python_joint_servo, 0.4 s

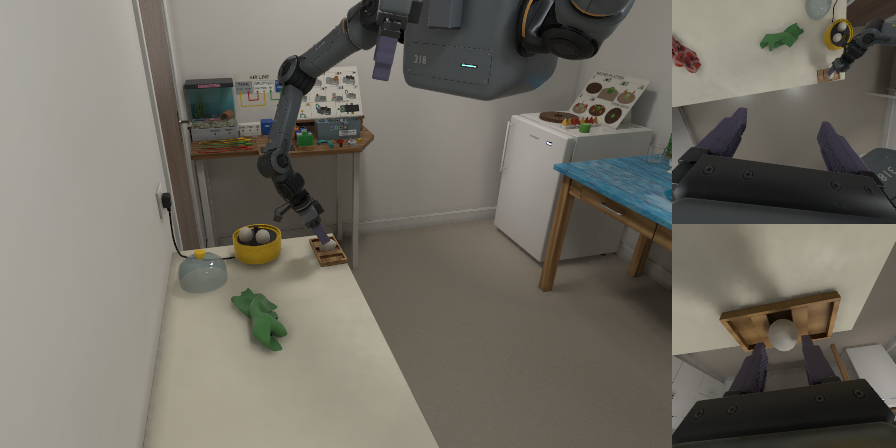R joints 24 60 -78 87 -61 -8 -50, 160 -368 66, -42 18 -89, -38 -92 0, 46. L joints 129 33 -89 129 -70 36 -25, 320 41 643, 1 -23 -97, -68 -71 16, 94. Torso joints 766. Base. Camera 927 675 760, -55 -70 -45, -78 62 -1
right.servo_j([0.417, 1.052, -1.365, 1.521, -1.059, -0.142, -0.870])
right.gripper.move(0.046)
left.servo_j([2.248, 0.571, -1.548, 2.245, -1.218, 0.624, -0.438])
left.gripper.move(0.094)
torso.move(0.766)
base.move(0.000, 0.000, 0.000)

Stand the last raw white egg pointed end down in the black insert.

right.servo_j([0.397, 0.992, -1.381, 1.420, -1.016, -0.137, -0.917])
